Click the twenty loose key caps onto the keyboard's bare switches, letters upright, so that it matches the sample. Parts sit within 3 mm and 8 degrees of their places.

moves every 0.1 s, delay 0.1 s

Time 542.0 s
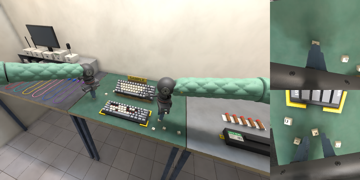C537 R536636365500600500496500600028e653561320 L425641413501600500562500578000e338550327

L498499502500500501500
L497499502
L496499503
L495499503
L495499503
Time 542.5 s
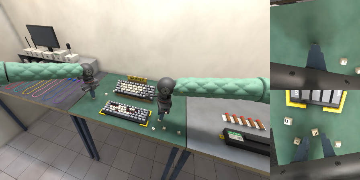C537 R536636365500600500496500600028e653561320 L423641415500600500562500578000e338550327

L496498503e505500506
L496496502e505498505
L497493502
L499490500
L501487500500500500528
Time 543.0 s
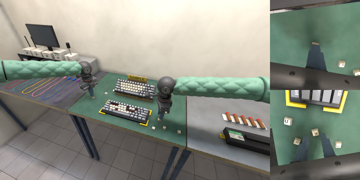C537 R536635365500600500496500600028e653560320 L420638417500600500562500578000e338548326

L501491498
L502493498
hold
hold
hold
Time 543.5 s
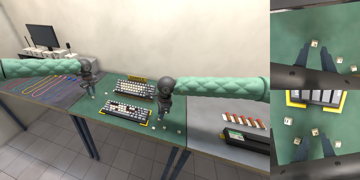C537 R536635365500600500496500600028e653560320 L421635416500600500562500578028e338547326

L500498498
hold
hold
hold
R500508499 L502508498500501500500
R500517499 L503516497
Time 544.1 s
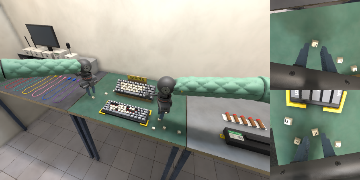C537 R536636365500600500496500600028e653560320 L421636416500600500562500578028e338547326

R501519499e494510504 L503517498
R501515499 L502513499501501500500
R501508499 L501508499
R500503498 L500503498
R500500499 L501499499
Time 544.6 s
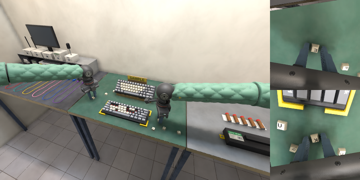C537 R536645365500600500496500600028e652565321 L421645416500600500564500577028e339550327

hold
R501499499500500500472 L501498499500500500472
hold
hold
hold
hold
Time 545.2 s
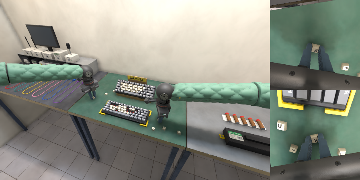C537 R536645365500600500496500600017e652565321 L422645416500600500564500577016e339550327

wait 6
R500500499
hold
hold
R500494499500496500500
R498487499500492500500
R493480501500487500500
R487477503500484500500
R481478505500483500500
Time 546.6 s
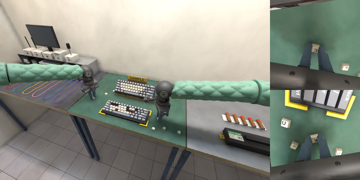C537 R535640366500600500485500599017e651563322 L421645416500600500564500577016e339550327

R478483505500482500500
R476487506501482500500
R475490507501483500500e475495519
R474493507500483500500
R473495507500482500500
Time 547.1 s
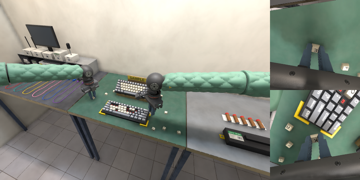C537 R522632369500600500453500588017e641558330 L422645416500600500563500577016e339550327

R474498506500482501500
R473498506500483501500
R473500507501483500500
R473501507501482500500
R473502506500482500500
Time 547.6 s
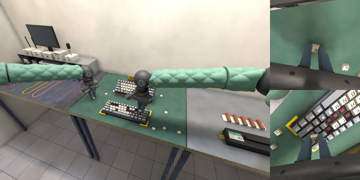C537 R507632373500600500426500567017e627558339 L422645416500600500563500577016e339550327

R474504506500482500500
R477506506500482500500
R481506505501483501500
R488505502501487501500e483503507
R494504501500492500500e488503505
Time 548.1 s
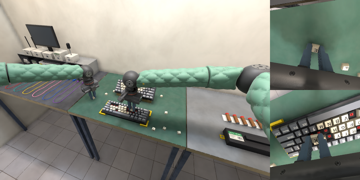C537 R494635377500600500408500539017e615560345 L422645415500600500563500577016e339550327

R498501500500496500500
hold
hold
hold
R502501499
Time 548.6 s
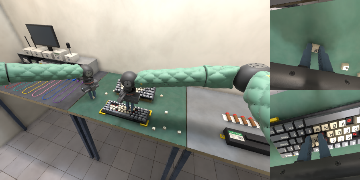C537 R492635377500600500405500532017e613559346 L422644415500600500564500577016e339550327

R502503500500499500500
R501504500
R501504499
R501502499
R501501499500500500510
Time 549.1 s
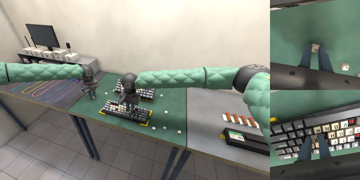C537 R493638378500600500405500531017e613560346 L422644415500600500563500577016e339550327

R501500499500500500503
R501498499
R501494499
R500491499
R500493498
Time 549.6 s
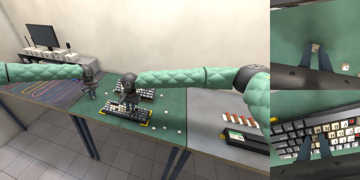C537 R493637378500600500405500531020e613560346 L422644415500600500563500577016e339550327

R501496498
R501498499
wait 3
R501498499500500500481
hold
hold
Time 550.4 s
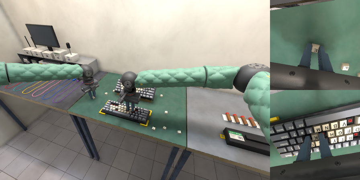C537 R493636378500600500405500531020e613559346 L422644416500600500564500577016e339550327

hold
hold
hold
R500500499
R500503499
R500505498
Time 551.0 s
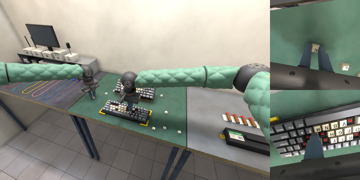C537 R492636378500600500405500531000e613559346 L422644416500600500564500577016e339550327

R501505498
R501506499
hold
hold
R501498499 L502495499500496500500
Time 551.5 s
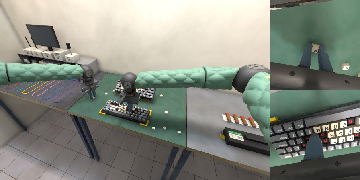C537 R492637378500600500405500531000e613560346 L422644416500600500564500577016e339550328

R503491498500500500528 L504491498500491500500e505498506
R510486494 L509487495500487500500e506495506
R520485488501498500500 L513486491500484500500e507494507
R534489481500497500500 L516487489500482500500
R544489478500496500500 L517487490500482500500
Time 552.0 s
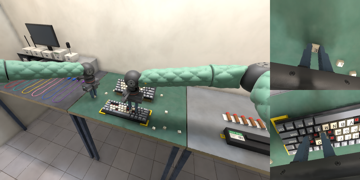C537 R499632374500600500404500529028e618558343 L426639413500600500545500589016e340548327

R549495475500496500500 L517492490500482500500
R550496474500496500500e544498473 L518493491500482500500
R549497475499496500500e543498471 L517493490500482500500
R549497475499496500500e542499468 L517493489500482500500
R550499474500495500500e542501465 L517494490500481500500
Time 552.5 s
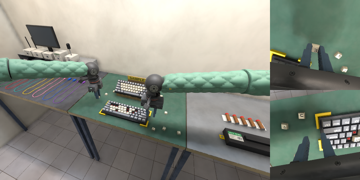C537 R525631362500600500402500522028e642556329 L435637409500600501512499599016e341547329

R549499475500495500500e539500463 L518493490499482500500
R549501475500496500500e538500461 L518494490499482500500
R547504475500497499500 L517496490500482500500
R543506478499496499500 L517495490500482500500
R537509481499496500500 L518496489500482500500
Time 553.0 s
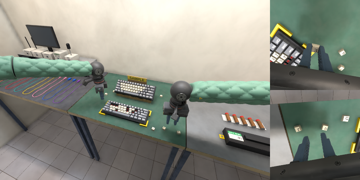C537 R550632349500600501401500514028e665555308 L444634404500600500477500597016e344545333

R524509487500497500500 L518496490500482500500
R512508493500498500500 L518496490500482500500
R505505497 L517496490500482500500
L517497490500482500500e513499512
L518497490500482500500e513498512
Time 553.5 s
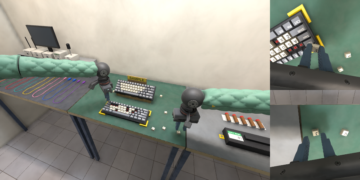C537 R560637345499600500400499510028e673558296 L453633399500600500445500584016e347545337

L518497489500482500500e514497512
R500499499 L518498489500482500500
L518499490500482500500
L518500490500482500500
L517502490500482499500
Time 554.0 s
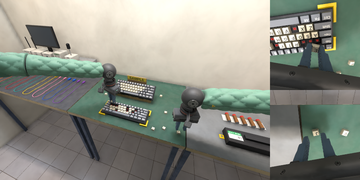C537 R559636345500600500400500510028e673558296 L463632394500600500420500560016e353543341

L515504491500482499500
L512505492500483500500
L507505495500486500500e510502508
L502504498500491500500
hold
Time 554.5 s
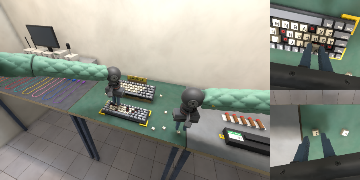C537 R559636345500600500400500510028e673558296 L469635391500600500406500534016e357544345

L500499499501499500500
hold
hold
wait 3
L499499499
hold
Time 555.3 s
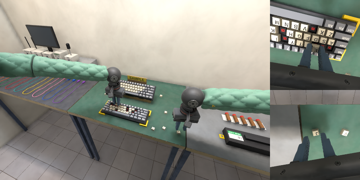C537 R559636345500600500400500510028e673558296 L469636391500600500405500532016e357544345

hold
hold
L500500499500499500500
L500502499
L500502499
L500501499500500500510
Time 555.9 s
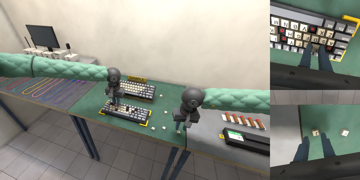C537 R559636345500600500400500510028e673558296 L469637391500600500405500531016e357545345

L500500499500500500503
hold
L500497499
L500495498
hold
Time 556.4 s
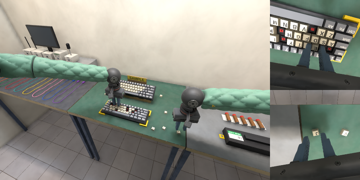C537 R559636345500600500400500510028e673558296 L469637391500600500405500531019e357545345

hold
hold
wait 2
R499503499 L500498499500500500481
R499507499
R499511499
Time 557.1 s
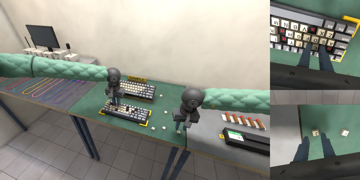C537 R559637345500600500400500510028e673558296 L469636391500600500405500531019e357545345

R500513499e496505505
R500512499 L500501499
R500510499 L500503499
R500508499 L500506499
R500503500 L500506500
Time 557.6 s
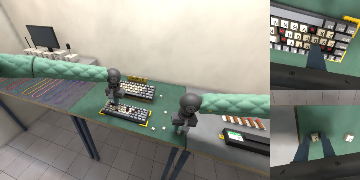C537 R559644345500600500400500510028e673561297 L469638391500600500405500531000e357545345

L500506499
hold
R500499500500500500472
hold
hold
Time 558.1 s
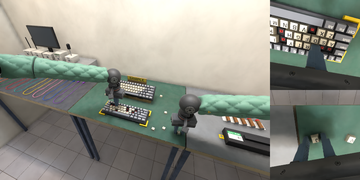C537 R559646345500600500400500510028e672562298 L469638391500600500405500531000e357546346

R499499499
hold
hold
R500499499
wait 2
R495490502 L500497499
R487482506500501500500 L499490500500500500528
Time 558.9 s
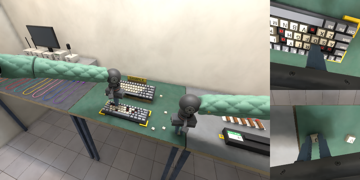C537 R559645345500600500400500510017e672562298 L469638391500600500405500531000e357546346

R474478512500503499500 L495486506500501500500
R462478516500504499500 L489486514500502500500
R455482520500504500500e465493543 L481490525500503500500
R455487521500503500500 L475493534501504500500e498498498
R454490522501503500500 L472496538501505500500
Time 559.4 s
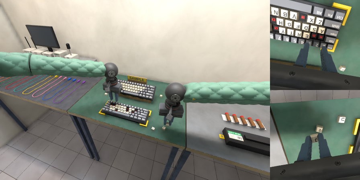C537 R541635353500600500401500515017e661557312 L463632399500600500406500535028e355544343

R454491522501504501500 L472497539500506500500
R455494521500504501500 L474501537500505500500
R454494521500504501500 L474502538501505500500e505505505
R454496522501504500500 L476504534501505500500
R454498521501504500500 L480505528500505501500
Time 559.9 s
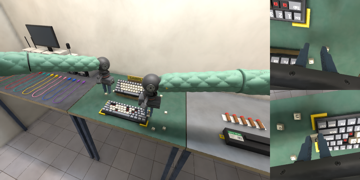C537 R516632365500600499403500522017e638557331 L448633420501600500410501544028e354545341

R454500521501503500500 L487506519500504501500
R455501521501503501500e454506524 L494505510
R460503519500504501500e458505520 L498502503501501500500
R467505515500504500500e463509516 Le506501505
R479507510501503500500
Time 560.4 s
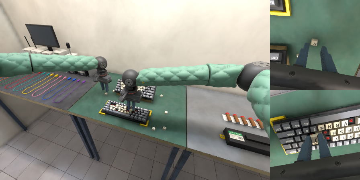C537 R492632377500600499404501529017e615557344 L443636427500600500413500548028e355547342

R490508504
R497504501
hold
hold
hold
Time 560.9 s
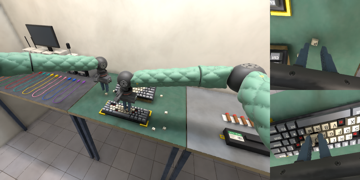C537 R488636379500600500405500531017e608560347 L443636427500600500413500549028e355546342

R501501499
R501503500
hold
R501501499500500500510
R501500499500500500503
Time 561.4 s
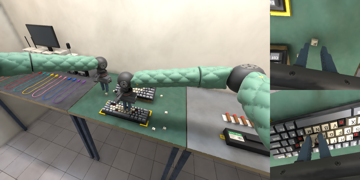C537 R488637379500600500405500531017e608561347 L443636428500600500413500549028e355546342

hold
R501497498
R501495498
hold
hold
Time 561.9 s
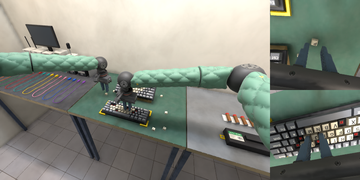C537 R488637379500600500405500531020e608561347 L443636428500600500413500549028e355546342

hold
R500498499500500501480 L501502499
L501507498
L501510498
R501499498 L501511499
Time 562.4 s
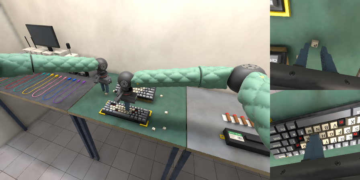C537 R488636379500600500405500531000e608561347 L443639427500600500413500549028e355547342

R501501498 L501512499
R501504498 L501511498
R501505499 L501506499
R501506499 L500502499
hold
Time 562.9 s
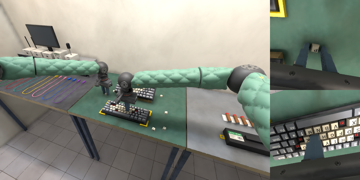C537 R488638379499600500405499531000e608561347 L443645427500600500413500549028e356550343

hold
L501499500500500500472
hold
hold
hold
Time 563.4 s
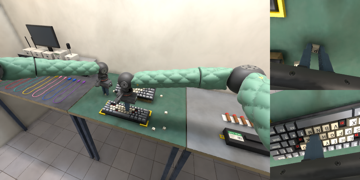C537 R488638379499600500405499531000e608562348 L443645428500600500413500549017e356550344

hold
hold
R501498499
R502491498500500499534
R509486496500502500500
R519486494501504500500 L501497498
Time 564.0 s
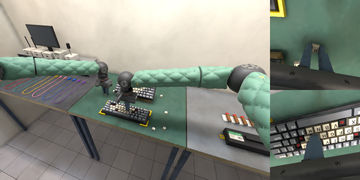C537 R488636379500600500405500531000e608561347 L443645428500600500413500549016e356550343

R533489492501505500500 L505490495500499500500
R544490492500507500500 L511482490500498500500
R548492496499508500500 L521478481500498500500e507492505
R549494500500508500500 L530479474500497501500e511491508
R549495506500508500500 L536483470500497501500e512494509
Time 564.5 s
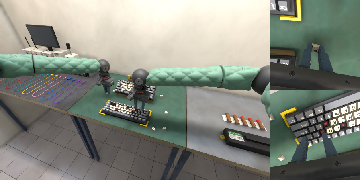C537 R509631376500600500410500543034e626558339 L450638422500600500411500546016e356547343

R547496512500508500500 L537487469500497500500e515497511
R545497518500508500500 L537490468500497499500e515497511
R543498523500508500500 L538491468499497500500e518497513
R538498528500507500500e512500492 L537492468499497500500e520498514
R535499533500508500500 L538494467500497500500e522499515
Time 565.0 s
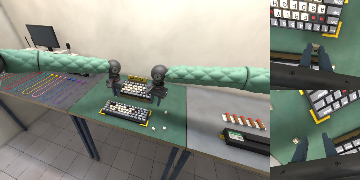C537 R533630386499600500417499556034e643556329 L469632406500600500409500541016e361543347

R529499538500508500500 L538496467500497500500e524499516
R525501540500508499500 L538498468500498500500
R520503543501508499500 L538500468500498500500
R515505544501507500500 L537502469500497499500
R510507541501508500500 L534504470500497499500e529503516
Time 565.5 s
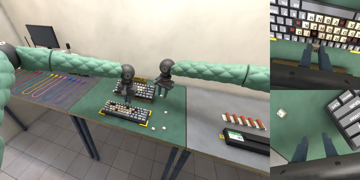C537 R546631409500600500426500568034e643556328 L490632389500600500407499536016e372541354

R506508533501508500500 L528506475500497500500
R503508521501505500500 L518507484500498500500
R501508511501503500500 L510507491
R500504503500502500500 L503504496500499500500
hold
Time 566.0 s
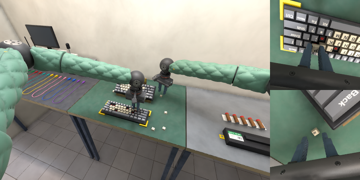C537 R548636422500600500434500575034e637560332 L501636379500600500405500532016e381542360

hold
hold
L501500499
L501501499
L500502499
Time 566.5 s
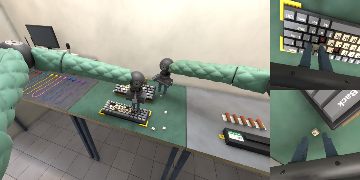C537 R548636422500600500434500575034e636560332 L501637379500600500405500532016e382543360

L500501500500500500510
L500500499500500500503
L501498499
L500496499
L500495498
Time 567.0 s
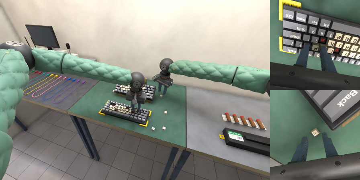C537 R548636422500600500434500575034e636560332 L501637380500600500405500532019e382544360

hold
hold
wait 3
R500503499 L500498499500500500481
R500507499
R500511499
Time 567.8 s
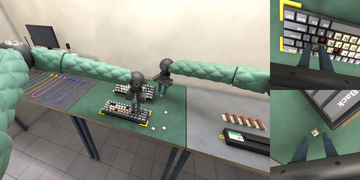C537 R548637422500600500434500575034e636561332 L501636379500600500405500532019e382543360

R500512499
R500513499 L500501499
R500510499 L500504499
R500506499 L500506499
R500503499 L501506499
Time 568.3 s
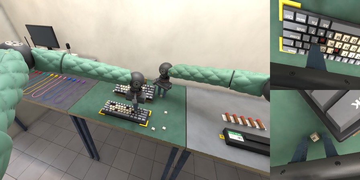C537 R548644422500600500434500575034e636564333 L501637379500600500405500532000e382544360

hold
hold
R500499499500500500466
hold
hold
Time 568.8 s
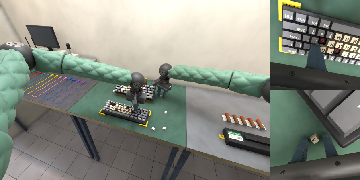C537 R548645422500600500434500575034e635565333 L501638380500600500405499532000e382544361

hold
hold
hold
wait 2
R501492499501504500500 L500498499
R500485498501509500500 L499490500500500499528
